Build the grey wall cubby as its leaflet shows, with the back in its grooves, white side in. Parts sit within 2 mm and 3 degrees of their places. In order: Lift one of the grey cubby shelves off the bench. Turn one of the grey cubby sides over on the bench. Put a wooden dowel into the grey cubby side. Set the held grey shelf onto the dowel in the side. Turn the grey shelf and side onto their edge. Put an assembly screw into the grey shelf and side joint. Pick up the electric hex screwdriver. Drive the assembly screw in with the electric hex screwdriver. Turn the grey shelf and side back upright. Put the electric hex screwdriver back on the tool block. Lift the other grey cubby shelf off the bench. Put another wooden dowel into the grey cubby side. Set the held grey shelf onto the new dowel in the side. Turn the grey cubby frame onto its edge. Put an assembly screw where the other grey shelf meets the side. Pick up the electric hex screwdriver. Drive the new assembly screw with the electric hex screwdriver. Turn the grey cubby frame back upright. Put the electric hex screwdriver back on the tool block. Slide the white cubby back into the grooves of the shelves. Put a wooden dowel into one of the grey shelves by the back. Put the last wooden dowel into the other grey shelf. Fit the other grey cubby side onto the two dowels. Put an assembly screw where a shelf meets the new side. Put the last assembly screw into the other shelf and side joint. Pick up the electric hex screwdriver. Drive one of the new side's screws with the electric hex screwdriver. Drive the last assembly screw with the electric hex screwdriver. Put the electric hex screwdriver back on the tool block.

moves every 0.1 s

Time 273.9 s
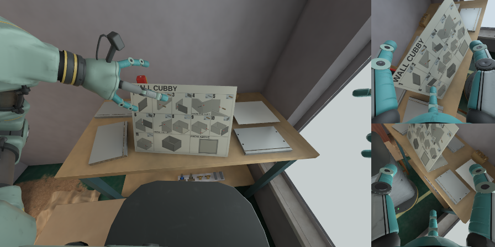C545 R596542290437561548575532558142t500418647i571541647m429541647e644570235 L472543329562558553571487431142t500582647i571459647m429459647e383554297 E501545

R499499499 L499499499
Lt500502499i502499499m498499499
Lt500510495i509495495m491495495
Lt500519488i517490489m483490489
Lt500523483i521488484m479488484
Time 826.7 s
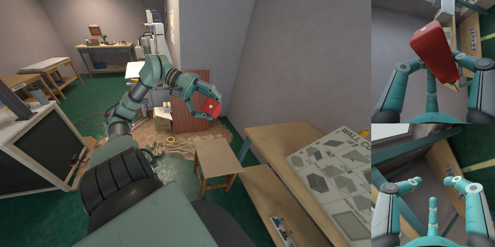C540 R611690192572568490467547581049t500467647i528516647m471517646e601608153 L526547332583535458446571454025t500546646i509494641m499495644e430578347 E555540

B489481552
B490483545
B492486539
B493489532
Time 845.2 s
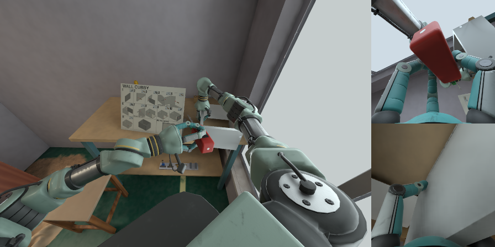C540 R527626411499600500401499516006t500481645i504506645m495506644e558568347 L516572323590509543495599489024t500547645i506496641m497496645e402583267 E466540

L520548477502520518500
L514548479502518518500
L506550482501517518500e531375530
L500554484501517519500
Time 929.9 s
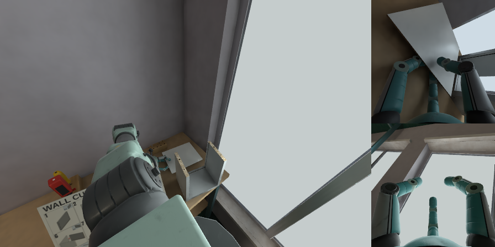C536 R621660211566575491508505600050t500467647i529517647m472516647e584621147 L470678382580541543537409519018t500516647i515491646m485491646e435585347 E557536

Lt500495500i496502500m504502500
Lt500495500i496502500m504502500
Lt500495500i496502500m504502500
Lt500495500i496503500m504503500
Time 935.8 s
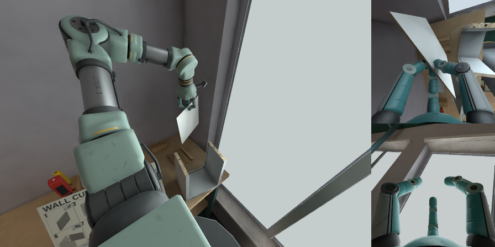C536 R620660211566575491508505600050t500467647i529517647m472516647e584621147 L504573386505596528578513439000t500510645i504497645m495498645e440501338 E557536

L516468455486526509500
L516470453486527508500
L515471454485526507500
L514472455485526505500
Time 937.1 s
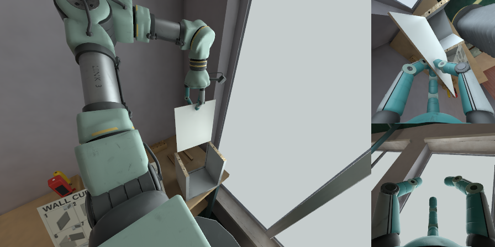C536 R620660211566575491508505600050t500467647i529517647m472516647e584621147 L512559363500600500540500409000t500510645i504497645m495498645e448490333 E557536

L500505499502501500500
L500510499503502501500
L500514499504502501500
L500515499504502501500
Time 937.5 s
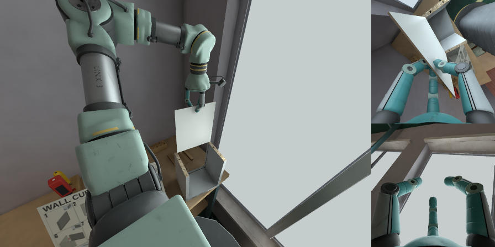C536 R620660211566575491508505600050t500467647i529517647m472516647e584621147 L512562363499600503539503408000t500510645i504497645m495498645e448491334 E557536

L500514498504502501500
L500510498
L500507498
hold
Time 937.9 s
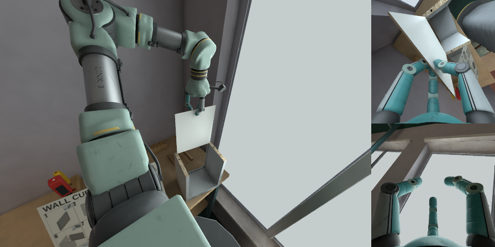C536 R620660211566575491508505600050t500467647i529517647m472516647e584621147 L513566363499600506538506408000t500510645i504497645m495498645e449492334 E557536

hold
hold
hold
L499498498501500500500
hold
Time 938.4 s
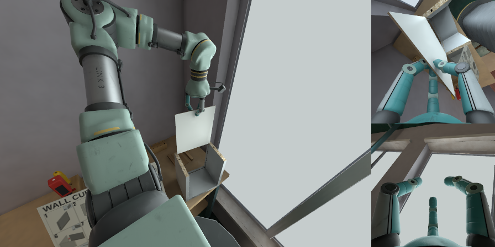C536 R620660211566575491508505600050t500467647i529517647m472516647e584621147 L513566363499600506538506408000t500510645i504497645m495498645e449492335 E557536

hold
L499498498
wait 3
L499499498
L499500498
hold
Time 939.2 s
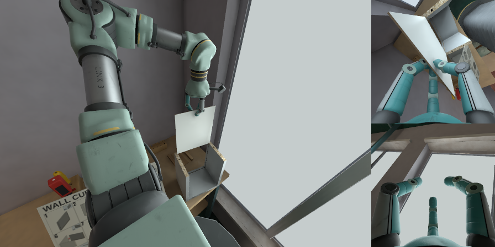C536 R620660211566575491508505600050t500467647i529517647m472516647e584621147 L512566363499600507538507408000t500510645i504497645m495498645e448492335 E557536

L499500499
L500500499
L500500499
hold
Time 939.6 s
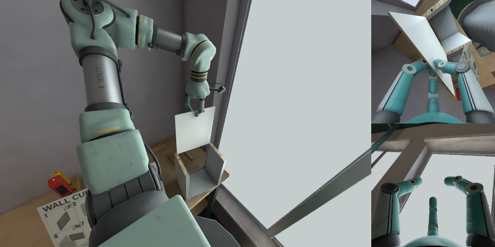C536 R620660211566575491508505600050t500467647i529517647m472516647e584621147 L512567363499600507538507408000t500510645i504497645m495498645e448492335 E557536

L499499498
L499499498
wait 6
L499499498
hold
hold
hold
hold
L500499499
hold
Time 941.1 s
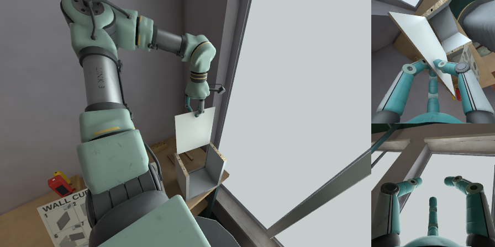C536 R620660211566575491508505600050t500467647i529517647m472516647e584621147 L512567363499600507538507408000t500510645i504497645m495498645e448493335 E557536

hold
hold
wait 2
L499500498
L499502498
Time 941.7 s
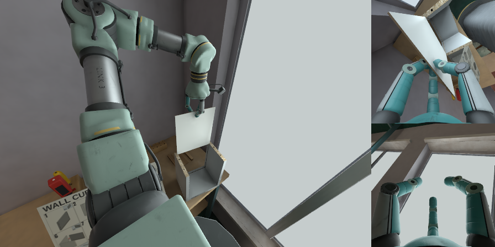C536 R620660211566575491508505600050t500467647i529517647m472516647e584621147 L513568363499600507538507408000t500510645i504497645m495498645e448493335 E557536

L499504498
L499506498
L499506498
L499505498
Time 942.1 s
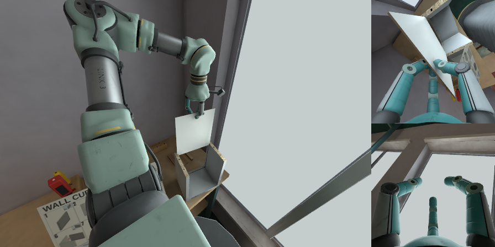C536 R620660211566575491508505600050t500467647i529517647m472516647e584621147 L512570363499600507538507408000t500510645i504497645m495498645e448494336 E557536

hold
hold
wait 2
L499502498
L499506498
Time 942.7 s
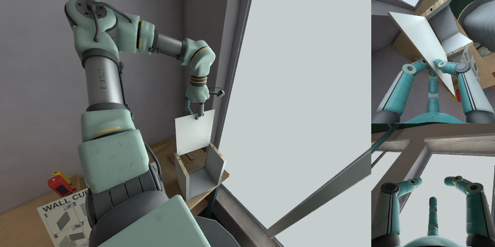C536 R620660211566575491508505600050t500467647i529517647m472516647e584621147 L512571363499600507538507408000t500510645i504497645m495498645e448494336 E557536

L499512498500500499500
L499517499
L499523499
L499529499
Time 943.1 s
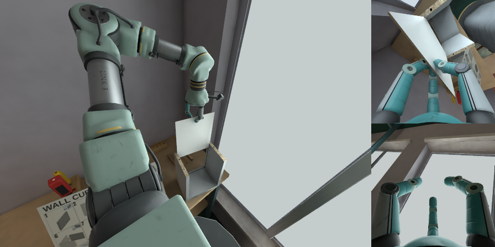C536 R620660211566575491508505600050t500467647i529517647m472516647e584621147 L512576363499600507538506408000t500510645i504497645m495498645e448496338 E557536

L499534498
L499538498
L499540498
L499541498
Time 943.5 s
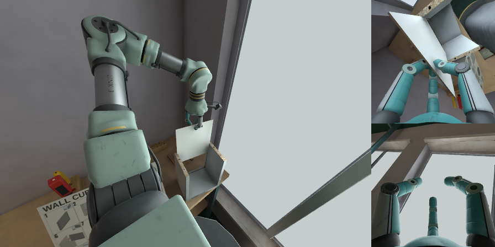C536 R620660211566575491508505600050t500467647i529517647m472516647e584621147 L512587363499600507538506408000t500510645i504497645m495498645e449501342 E557536

L499541498
L499541499
L499541498
L499542498
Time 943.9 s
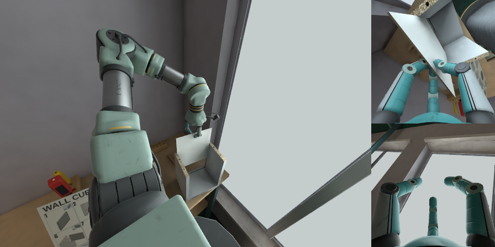C536 R620660211566575491508505600050t500467647i529517647m472516647e584621147 L512598363499600507538506408000t500510645i504497645m495498645e452507347 E557536

L499542498
L499541499
L500540499e512525515
L500538498
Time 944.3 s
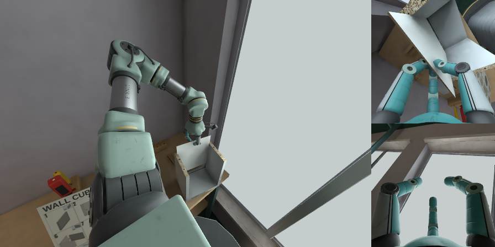C536 R620660211566575491508505600050t500467647i529517647m472516647e584621147 L512613363499600507538506408000t500510645i504497645m495498645e455514352 E557536

L500532498
L499525498
L499518499
L499514498
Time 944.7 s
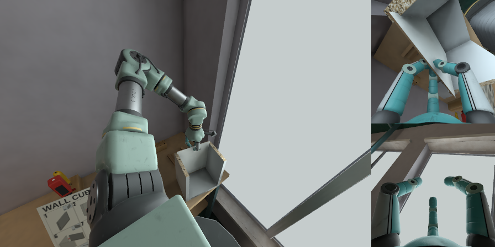C536 R620660211566575491508505600050t500467647i529517647m472516647e584621146 L512622363499600507538506408000t500510645i504497645m495498645e457519354 E557536

L499511499
L499508498
hold
hold
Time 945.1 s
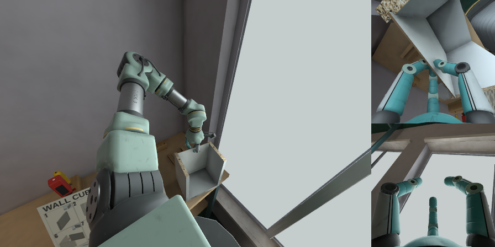C536 R620660211566575491508505600050t500467647i529517647m472516647e584622147 L512625363500600507538506408000t500509645i504497645m495498645e458521356 E557536

L499503499
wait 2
L499502499t500469477i465521461m536520461
L499501499t500488494i485509490m515509490
L499500500t500501500i501500500m499500500
L499499499t500502500i501499500m499499500
Lt500503499i502499499m498499499
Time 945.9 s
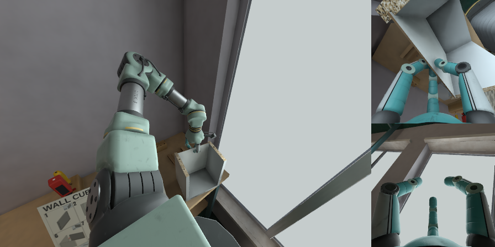C536 R621660211566575491508505600050t500467647i529517647m472516647e584622147 L512625363500600507538506408002t500512645i506496646m493496646e458521356 E557536

L499498499t500503499i503499499m498499499
Lt500509500i509495500m492495500
Lt500510501i509495501m491495501
Lt500506502
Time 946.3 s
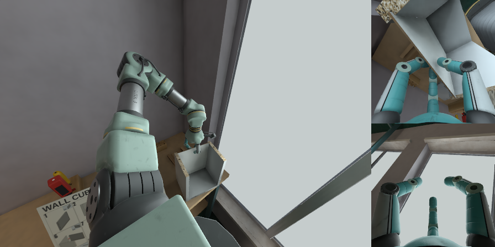C536 R620660211566575491508505600050t500467647i529517647m472516647e584622146 L512625363500600507538506408017t500520645i513492645m488493645e458521355 E557536

Lt500500501i504498501
Lt500498501i502499501
hold
hold
